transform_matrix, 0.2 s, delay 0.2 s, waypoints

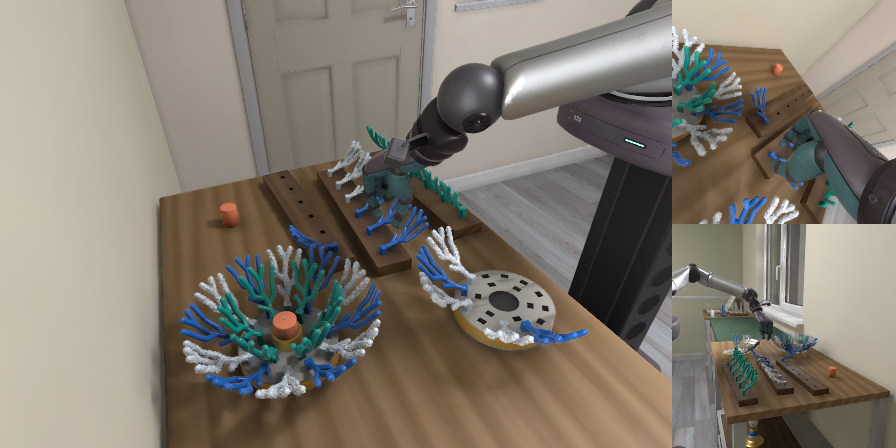R 563 23 133, -2 -2 -100, 41 -91 1, 11, tips 15 29 125, 15 65 126, 7 44 74, -10 40 66, -22 40 59. Base. Camera 810 531 508, -25 -78 -57, -94 34 -6
matrix: 0.911 0.411 -0.020 0.563 0.411 -0.911 -0.019 0.023 -0.026 0.009 -1.000 0.133; gripper: 0.011; thumb: 0.015 0.029 0.125; index: 0.015 0.065 0.126; middle: 0.007 0.044 0.074; ring: -0.010 0.040 0.066; little: -0.022 0.040 0.059
base: 0.000 0.000 0.000

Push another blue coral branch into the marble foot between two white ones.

matrix: 0.996 0.076 -0.053 0.607 0.076 -0.997 -0.005 -0.057 -0.053 0.001 -0.999 0.093; thumb: 0.015 0.028 0.125; ring: -0.010 0.041 0.065; little: -0.021 0.040 0.059
base: -0.001 0.000 0.000
